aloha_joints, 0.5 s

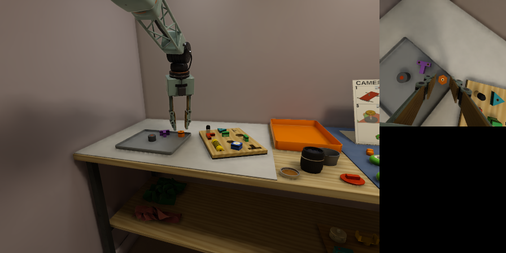R joints -4 72 39 6 58 -30, 1172 112 68, 17 11 -98, 52 -85 0, 47. Torso joints 144. Base. Camera 323 -232 327, 91 31 -29, 32 -95 -4
[-0.069, 1.254, 0.688, 0.113, 1.020, -0.530, 0.27, 0.144, 0.000, 0.000, 0.000]

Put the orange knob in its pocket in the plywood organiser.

[-0.069, 1.275, 0.684, 0.115, 1.003, -0.533, 0.27, 0.144, 0.000, 0.000, 0.000]
